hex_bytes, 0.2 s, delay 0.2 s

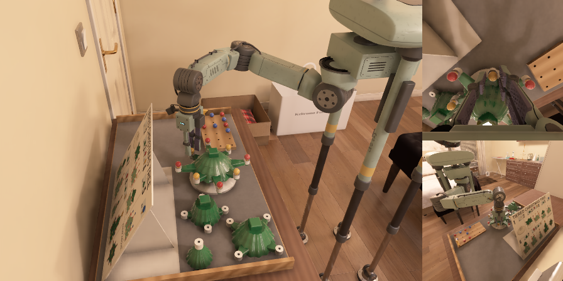R -66 654 855, 0 100 0, 48 0 88, 27. Base. Camera 756, 0 59 81, 100 0 0

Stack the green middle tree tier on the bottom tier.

79A7CF6F87FF7FE8349EE800800800
